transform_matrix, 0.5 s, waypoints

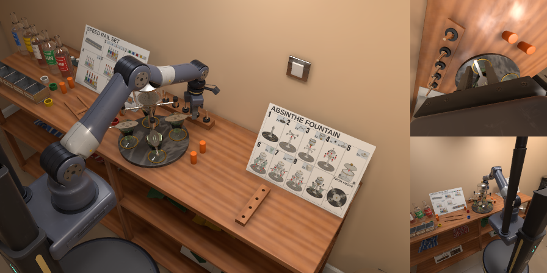R 654 -76 132, -8 6 -99, -66 -75 1, 30. Base. Camera -373 -870 1290, 58 41 -71, 58 -82 0
matrix: 0.748 -0.658 -0.083 0.654 -0.655 -0.753 0.064 -0.076 -0.105 0.006 -0.994 0.132; gripper: 0.030
base: 0.000 0.000 0.000

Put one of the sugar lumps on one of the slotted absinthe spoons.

matrix: 0.454 -0.890 0.039 0.695 -0.885 -0.456 -0.090 -0.094 0.098 0.007 -0.995 0.233; gripper: 0.032
